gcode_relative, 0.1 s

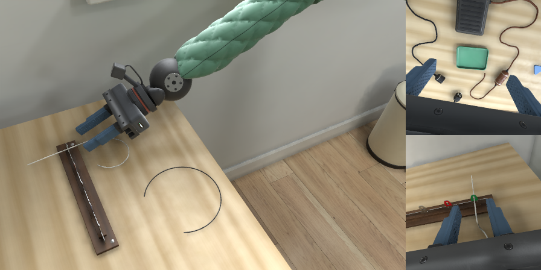R 790 -752 822, 91 9 -40, 9 -100 0, 40. L 835 -85 1030, 0 0 -100, 0 -100 0, 110. Camera 816 -197 1416, -31 -59 -74, -91 40 7

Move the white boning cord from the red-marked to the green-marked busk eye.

T1 G91 G1 X-3.4 Y0.3 Z3.2 A-0.4 B-0.2 C-0.5 S39.9
T2 G91 G1 X0.0 Y-0.1 Z0.0
